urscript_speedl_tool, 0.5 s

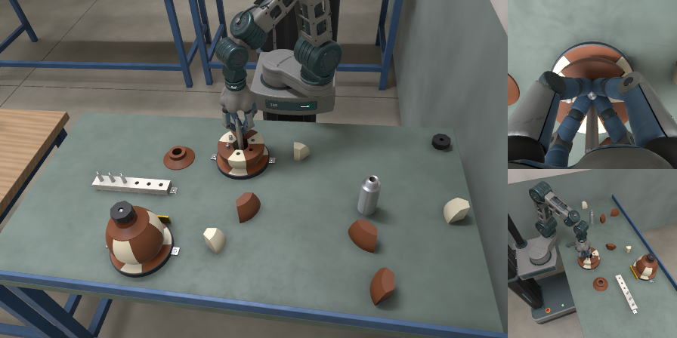R -109 828 927, 0 100 0, 59 0 -81, 7, tips 0 -13 157, 12 0 157, 0 13 157, -13 0 156. Base. Camera 1785, -6 74 67, 100 9 0

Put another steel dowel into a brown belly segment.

speedl(in_tool([-0.001, -0.001, 0.024, 0.00, 0.00, 0.00]), a=5)
rq_move(255)
set_thumb([0.000, 0.000, 0.000])
set_index([0.000, 0.000, 0.000])
set_middle([0.000, 0.000, 0.000])
set_ring([0.000, 0.000, 0.000])
set_base([0.000, 0.000, 0.000])
